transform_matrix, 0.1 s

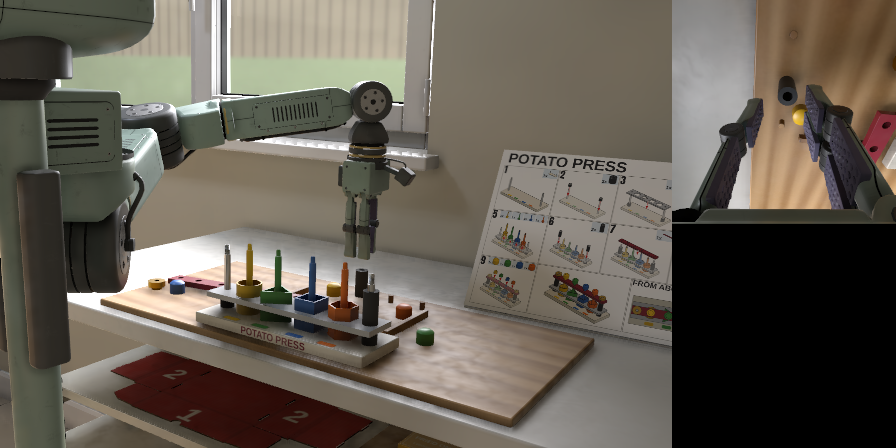R 774 13 903, 0 0 -100, -97 -22 0, 38. Base. Camera -202 -748 1184, 75 63 -19, 65 -76 3
matrix: 0.223 -0.975 -0.002 0.774 -0.975 -0.223 0.000 0.013 0.000 0.002 -1.000 0.903; gripper: 0.038
base: 0.000 0.000 0.000

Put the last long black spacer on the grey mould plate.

matrix: 0.224 -0.975 -0.001 0.772 -0.975 -0.224 0.000 0.012 0.000 0.001 -1.000 0.895
